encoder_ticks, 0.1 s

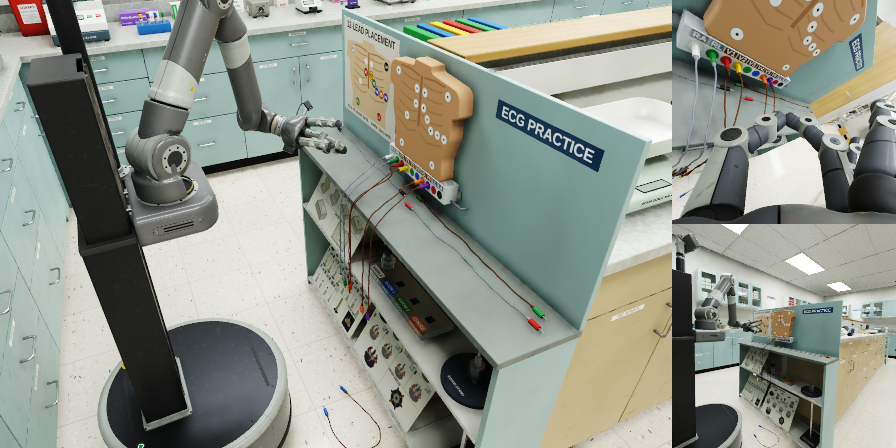R joints -27 29 11 135 113 -95 56, 547 33 958, 69 -69 -23, -38 -62 69, 0, tips 0 -9 176, 30 115 165, 0 9 178, -30 110 169. Torso joints 680. Base. Camera 4 -1159 1580, 33 76 -56, 91 -42 -2
1739,2376,2168,3582,3333,965,2682,0,0,-9,176,30,115,165,0,9,178,-30,110,169,680,0,0,2048

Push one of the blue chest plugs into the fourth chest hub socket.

1743,2375,2168,3582,3327,971,2682,0,0,-7,174,30,108,170,0,7,177,-30,111,168,680,0,0,2048
